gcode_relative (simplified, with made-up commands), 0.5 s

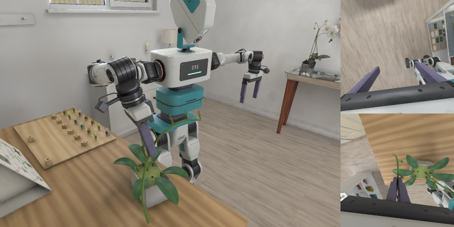R 497 -515 318, 18 22 -96, -97 23 -13, 6. L 279 359 218, 0 0 -100, 0 -100 0, 128. Base. Camera 962 -826 713, -70 57 -43, 62 78 2

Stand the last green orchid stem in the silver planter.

T1 G91 G1 X3.1 Y24.3 Z6.4 A0.0 B2.2 C-4.9 S0.0
M100 (base) 0.4 -0.1 0.0
